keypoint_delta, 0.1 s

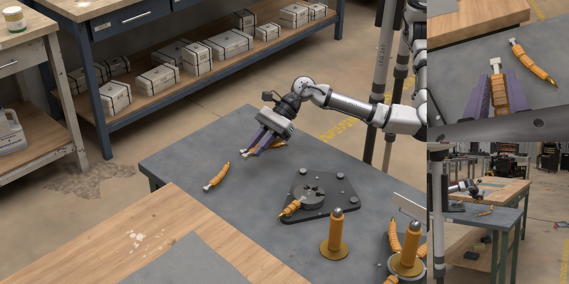R 62 915 1239, -66 55 -50, -61 -1 79, 22. Base. Camera 1875, -3 58 81, 100 6 0

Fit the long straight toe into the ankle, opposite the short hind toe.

R556503476490500513515500478 B500500500
